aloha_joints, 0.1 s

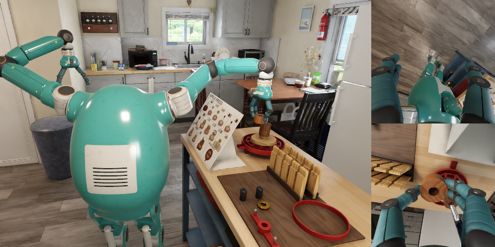R joints 111 50 86 109 70 97 15, 104 -614 235, 0 0 -100, 89 45 0, 42, tips 0 -30 145, 12 29 146, -12 30 147. L joints 123 98 -73 115 -55 110 0, 323 324 338, 0 0 -100, 64 -77 0, 126, tips 0 75 145, 12 -74 147, -12 -74 147. Torso joints 467. Base. Camera -942 -246 605, 93 -2 -36, -2 -100 1
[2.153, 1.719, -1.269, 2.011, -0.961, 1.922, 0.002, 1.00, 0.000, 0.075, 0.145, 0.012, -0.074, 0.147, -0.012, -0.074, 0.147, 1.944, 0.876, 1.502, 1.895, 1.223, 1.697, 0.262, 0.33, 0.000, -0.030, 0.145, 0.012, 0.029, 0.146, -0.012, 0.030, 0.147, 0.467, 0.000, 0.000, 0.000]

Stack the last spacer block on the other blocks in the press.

[2.156, 1.721, -1.267, 2.011, -0.960, 1.924, 0.003, 1.00, 0.000, 0.075, 0.145, 0.012, -0.074, 0.147, -0.012, -0.074, 0.147, 2.011, 0.869, 1.513, 1.728, 1.209, 1.705, 0.443, 0.22, 0.000, 0.000, 0.133, 0.012, 0.006, 0.139, -0.012, 0.005, 0.139, 0.467, 0.000, 0.000, 0.000]
